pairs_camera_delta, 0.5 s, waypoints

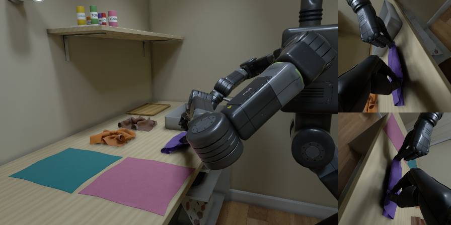R 129 72 1113, -36 85 40, -59 13 -80, 0, tips 15 40 125, 16 53 126, 6 45 63, -10 43 56, -22 41 51. L 67 104 986, -37 85 37, -23 31 -92, 0, tips 15 -39 125, 17 -52 126, 6 -45 63, -10 -43 56, -22 -42 51. Base. Camera 1191, -2 -97 -24

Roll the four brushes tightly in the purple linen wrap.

R: position x=+4 y=+0 z=-2 rotation rx=+0.0 ry=+0.0 rz=-0.1 grip=+1 thumb thumb_x=+4 thumb_y=+31 thumb_z=-15 index index_x=+6 index_y=-31 index_z=-16 middle middle_x=+0 middle_y=+0 middle_z=+0 ring ring_x=+0 ring_y=+0 ring_z=+0 little little_x=+0 little_y=+0 little_z=+0 | L: position x=+4 y=-1 z=-2 grip=+1 thumb thumb_x=+4 thumb_y=-31 thumb_z=-15 index index_x=+6 index_y=+31 index_z=-16 middle middle_x=+0 middle_y=+0 middle_z=+0 ring ring_x=-1 ring_y=+0 ring_z=+0 little little_x=+0 little_y=+0 little_z=+0 | base forward=+0 left=+0 turn_left=+0.0
